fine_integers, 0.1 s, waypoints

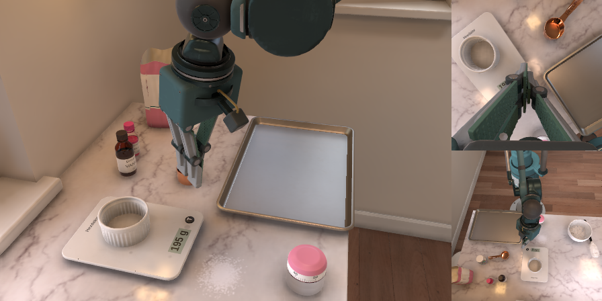R 543 658 132, 22 3 -98, 16 -99 0, 0. Camera -3 903 565, 72 -42 -55, -50 -86 -1
54297,65834,13176,-30982,-2484,-3428,0

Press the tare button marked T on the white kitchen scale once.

55739,67219,10287,-30810,-2731,-3830,0
